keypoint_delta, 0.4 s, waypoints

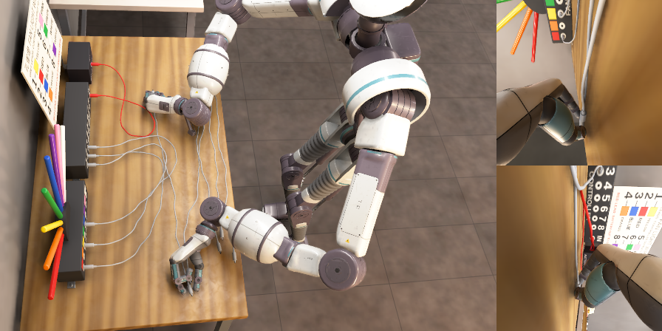R -134 1595 1265, -24 49 84, -97 -13 -21, 0, tips 19 48 151, 24 74 154, 9 55 78. L 48 1592 508, 22 50 -84, 94 13 33, 8, tips 20 -38 153, 24 -79 155, 8 -54 93. Base. Camera 1608, 13 85 52, 99 -15 0

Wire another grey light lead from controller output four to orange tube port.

R501504501500500499500501499t503512496i503483494m500500500 L500506500495500500504501503t503499500i500501500m500500500 B500500500
